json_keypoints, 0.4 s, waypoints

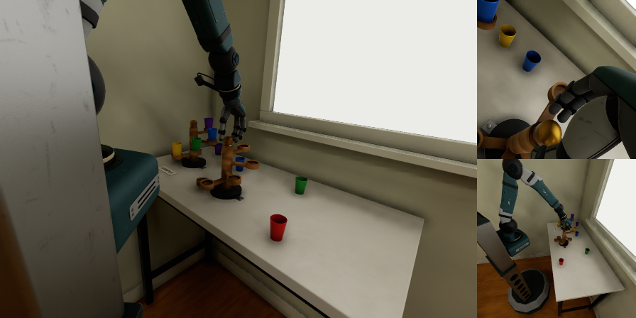R 470 -214 195, -9 19 -98, 76 -62 -19, 44, tips 15 17 125, 21 76 125, 4 76 125. Base. Camera -238 -230 367, 94 -3 -33, -1 -100 6
{"arm": {"points": [481.2, -237.1, 312.5, 445.7, -194.5, 201.3, 494.2, -234.2, 189.0], "thumb": [14.8, 17.3, 124.5], "index": [21.1, 76.3, 125.3], "middle": [4.0, 76.0, 125.4]}, "base": [0.0, 0.0, 0.000]}

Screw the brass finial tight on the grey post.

{"arm": {"points": [474.5, -178.4, 306.9, 438.2, -204.1, 191.0, 501.5, -213.5, 190.9], "thumb": [15.0, 17.4, 124.5], "index": [20.6, 76.8, 125.6], "middle": [4.0, 75.9, 125.5]}}
